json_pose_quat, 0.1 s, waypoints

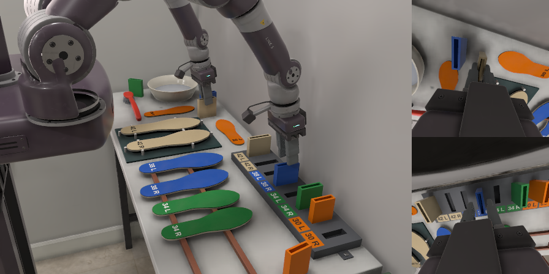R 555 -116 102, 17 0 -98, 0 -100 0, 30. L 518 381 65, 18 2 -98, 11 -99 0, 15. Base. Camera 75 -867 598, 30 84 -46, 94 -33 0
{"right": {"position": [0.555, -0.116, 0.102], "rotation": [0.002, -0.996, -0.002, -0.087], "gripper": 0.030}, "left": {"position": [0.518, 0.381, 0.065], "rotation": [0.007, -0.995, -0.052, -0.089], "gripper": 0.015}, "base": [0.000, 0.000, 0.000]}

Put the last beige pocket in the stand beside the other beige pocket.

{"right": {"position": [0.552, -0.124, 0.102], "rotation": [-0.003, -0.996, -0.003, -0.087]}, "left": {"position": [0.518, 0.376, 0.069], "rotation": [0.005, -0.995, -0.050, -0.090], "gripper": 0.012}, "base": [0.001, -0.001, 0.000]}
